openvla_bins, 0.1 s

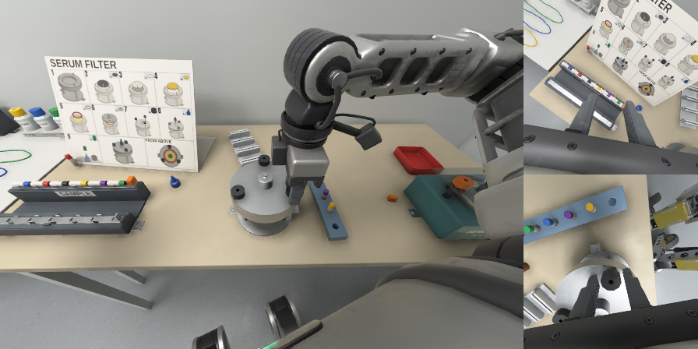R 60 28 339, 0 69 72, 3 72 -69, 36. L -378 -111 203, -23 19 95, 91 -30 28, 40. Base. Head -22 46. Camera 384, 0 -70 -72

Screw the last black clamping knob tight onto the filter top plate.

128 128 128 128 128 128 3 128 128 128 128 128 128 93 128 128 128 128 128
